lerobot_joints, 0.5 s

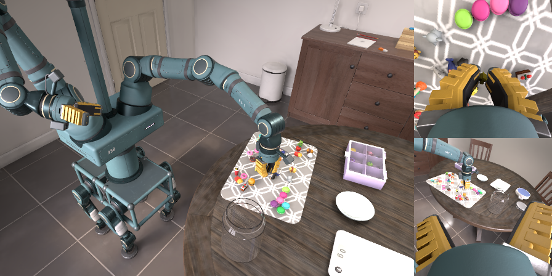R joints 26 -20 -4 140 77 54 29, 400 -250 375, 77 59 -24, 64 -66 40, 87. L joints 4 71 21 43 138 -67 -7, 756 139 66, 9 -3 -100, -42 -91 -1, 11. Torso joints 20. Camera 1011 -556 784, -48 62 -62, 79 61 0
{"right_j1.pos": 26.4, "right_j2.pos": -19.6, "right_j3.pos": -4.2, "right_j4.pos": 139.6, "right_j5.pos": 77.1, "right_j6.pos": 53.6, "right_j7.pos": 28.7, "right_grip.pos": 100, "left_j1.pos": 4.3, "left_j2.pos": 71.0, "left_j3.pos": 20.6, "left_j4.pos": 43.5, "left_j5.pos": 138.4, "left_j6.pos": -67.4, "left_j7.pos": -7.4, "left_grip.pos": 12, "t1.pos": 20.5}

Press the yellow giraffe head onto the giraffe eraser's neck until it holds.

{"right_j1.pos": 26.4, "right_j2.pos": -19.6, "right_j3.pos": -4.2, "right_j4.pos": 139.5, "right_j5.pos": 77.1, "right_j6.pos": 53.6, "right_j7.pos": 28.7, "right_grip.pos": 100, "left_j1.pos": 12.6, "left_j2.pos": 64.5, "left_j3.pos": 29.2, "left_j4.pos": 56.6, "left_j5.pos": 133.9, "left_j6.pos": -68.1, "left_j7.pos": -47.0, "left_grip.pos": 10, "t1.pos": 20.4}
